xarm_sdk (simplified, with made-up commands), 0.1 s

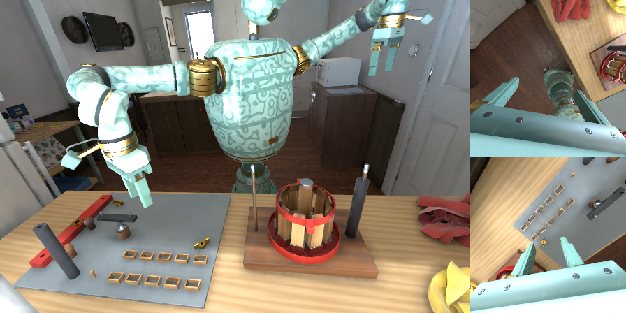R 266 -554 254, -1 1 -100, -97 -24 0, 50. L 398 255 428, 0 0 -100, 0 -100 0, 110. Base. Camera 724 -585 543, -74 49 -47, 59 80 -9
right.set_servo_cartesian([265.7, -554.5, 254.0, 179.8, 0.6, -75.9])
right.set_gripper_position(384)
left.set_servo_cartesian([398.1, 255.4, 427.6, 180.0, -0.2, 0.1])
left.set_gripper_position(850)
base.move(0.0, 0.0, 0.0)

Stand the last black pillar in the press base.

right.set_servo_cartesian([229.6, -612.0, 248.5, 179.4, 0.2, -79.9])
left.set_servo_cartesian([398.1, 255.5, 427.4, 180.0, -0.2, 0.0])
base.move(0.3, -0.1, 0.0)
